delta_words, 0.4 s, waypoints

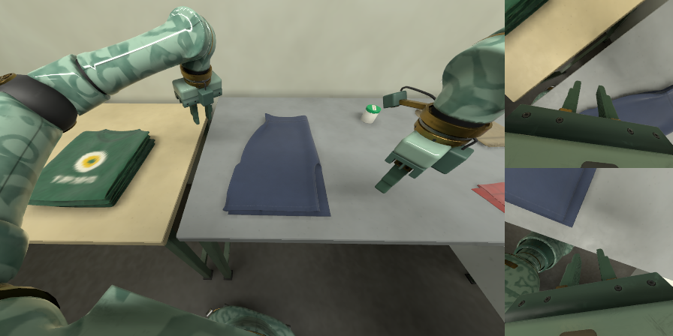R 275 273 204, 0 100 0, 83 0 56, 30. L -151 281 452, -16 97 18, 77 0 64, 30. Base. Head 14 49. Camera 1278, 0 75 66, 100 0 0

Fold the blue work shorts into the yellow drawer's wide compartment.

R right 0 L right 0 tipaway 0 B522408595 E499500
